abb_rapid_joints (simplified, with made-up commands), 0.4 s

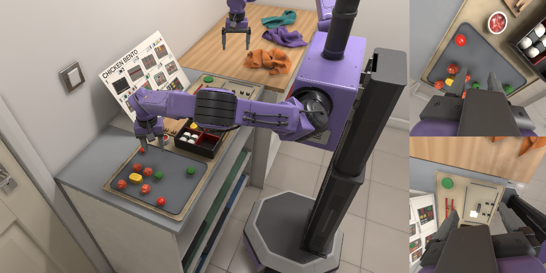R joints 159 39 25 109 110 84 -103, 464 -259 217, 0 1 -100, -93 -37 -1, 94. L joints 130 43 30 89 -36 -76 -16, 550 333 88, 0 -1 -100, -87 -49 1, 50. Torso joints 739. Base. Camera 34 916 850, 34 -64 -69, -90 -43 -4
T_ROB_R: MoveAbsJ [158.7,38.9,24.8,109.2,109.6,84.4,-103.2], v10, fine, tool0;
T_ROB_R: g_MoveTo 94.0;
T_ROB_L: MoveAbsJ [130.0,42.7,30.0,88.8,-35.9,-75.6,-16.2], v10, fine, tool0;
T_ROB_L: g_MoveTo 50.0;
Set_torso [739.0];
Set_base [0.0,0.0,0.0];

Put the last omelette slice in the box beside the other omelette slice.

T_ROB_R: MoveAbsJ [158.6,38.9,24.8,109.2,109.6,84.3,-103.1], v10, fine, tool0;
T_ROB_L: MoveAbsJ [121.6,49.1,34.8,76.6,-38.3,-80.3,-46.6], v200, fine, tool0;
Set_torso [739.9];
